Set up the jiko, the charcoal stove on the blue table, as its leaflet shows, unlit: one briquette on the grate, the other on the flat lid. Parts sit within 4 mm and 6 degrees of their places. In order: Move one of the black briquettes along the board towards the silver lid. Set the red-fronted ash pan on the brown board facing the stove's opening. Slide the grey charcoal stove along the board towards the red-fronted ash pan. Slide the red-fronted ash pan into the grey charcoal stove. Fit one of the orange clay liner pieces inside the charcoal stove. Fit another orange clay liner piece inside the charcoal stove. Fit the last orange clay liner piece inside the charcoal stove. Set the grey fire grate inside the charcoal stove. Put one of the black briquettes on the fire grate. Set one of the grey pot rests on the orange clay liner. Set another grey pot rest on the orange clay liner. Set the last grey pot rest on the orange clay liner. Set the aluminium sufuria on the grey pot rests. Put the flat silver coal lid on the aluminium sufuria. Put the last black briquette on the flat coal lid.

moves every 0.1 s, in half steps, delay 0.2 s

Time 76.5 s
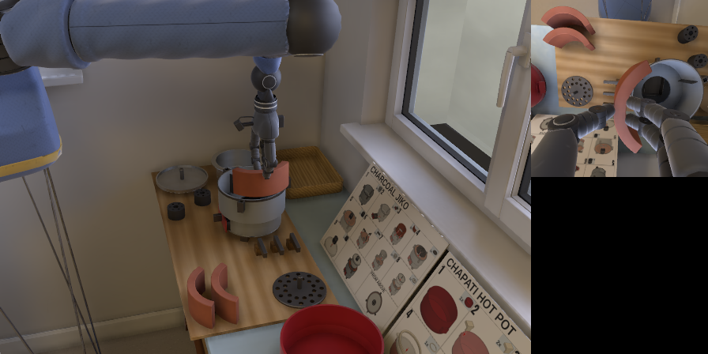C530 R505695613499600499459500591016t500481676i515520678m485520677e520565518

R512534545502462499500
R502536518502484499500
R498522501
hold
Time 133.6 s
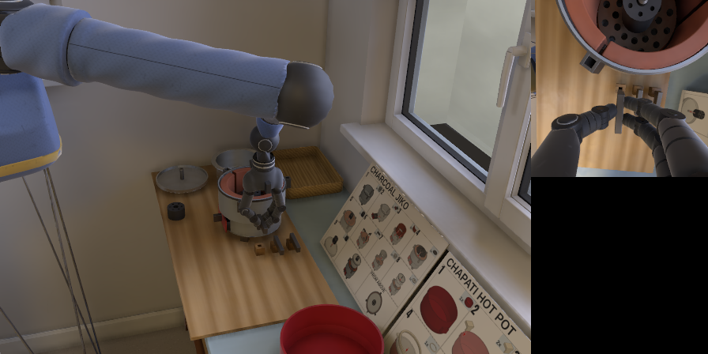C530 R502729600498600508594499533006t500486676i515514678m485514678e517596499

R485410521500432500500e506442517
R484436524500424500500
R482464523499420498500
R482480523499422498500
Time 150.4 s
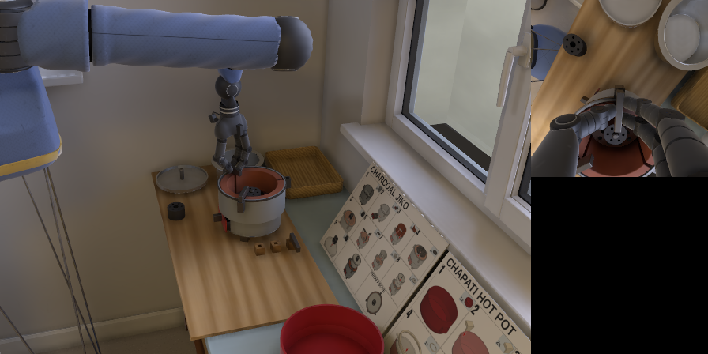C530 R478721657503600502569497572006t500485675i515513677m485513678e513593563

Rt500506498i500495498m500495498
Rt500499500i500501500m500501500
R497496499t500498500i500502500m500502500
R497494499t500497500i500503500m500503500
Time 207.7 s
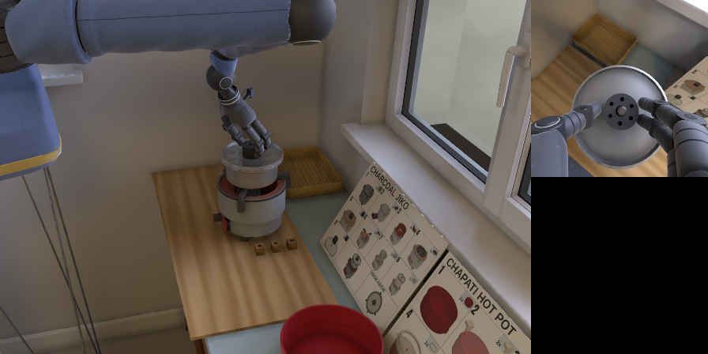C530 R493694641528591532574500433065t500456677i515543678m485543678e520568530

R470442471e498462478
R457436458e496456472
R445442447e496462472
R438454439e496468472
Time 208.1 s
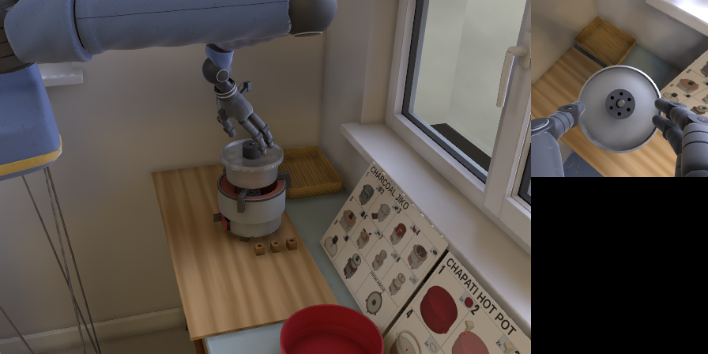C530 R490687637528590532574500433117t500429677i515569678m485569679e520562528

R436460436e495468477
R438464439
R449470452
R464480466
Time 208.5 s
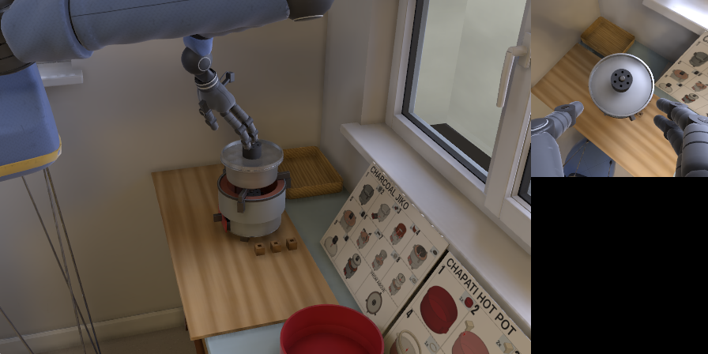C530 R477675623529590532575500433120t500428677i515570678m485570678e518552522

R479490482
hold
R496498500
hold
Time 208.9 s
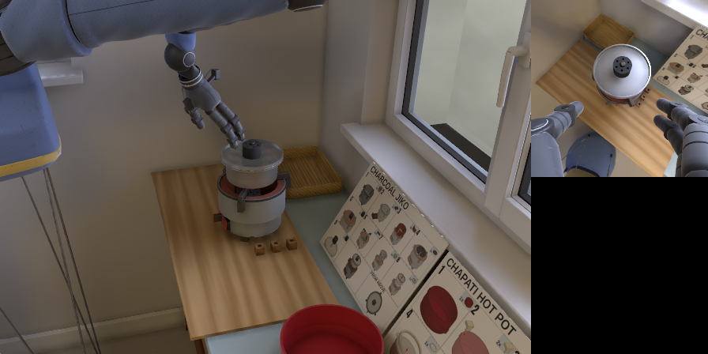C530 R471672617528590532575500433120t500428677i515570678m485570678e518550522

hold
hold
hold
hold
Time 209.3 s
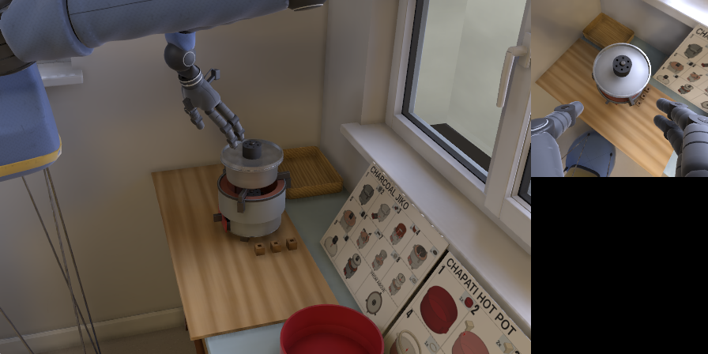C530 R471672617528591532574500433120t500428677i515570678m485570678e518550522

hold
hold
hold
hold
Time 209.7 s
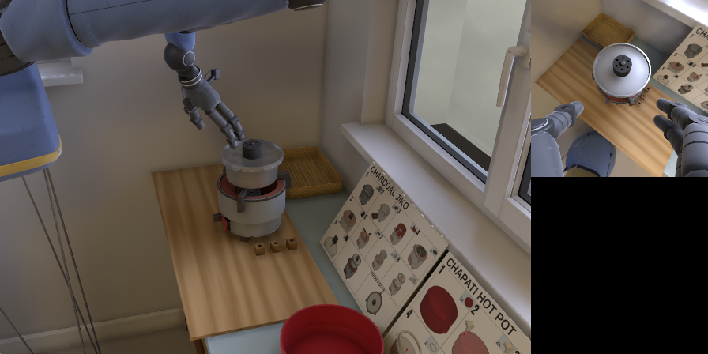C530 R471672617528591532574500433120t500428677i515570678m485570678e518550522

hold
hold
hold
hold
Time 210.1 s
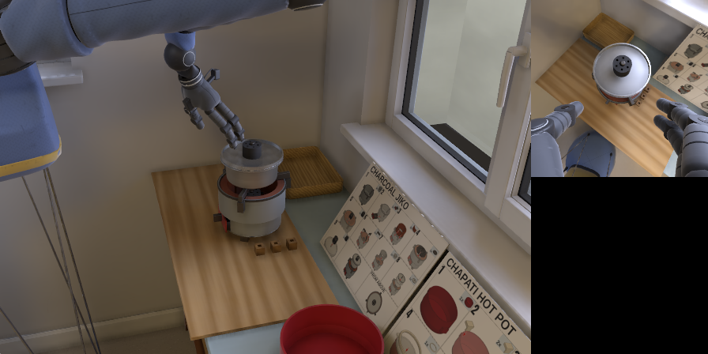C530 R471672617528591532574500433120t500428677i515570678m485570678e518550522

done
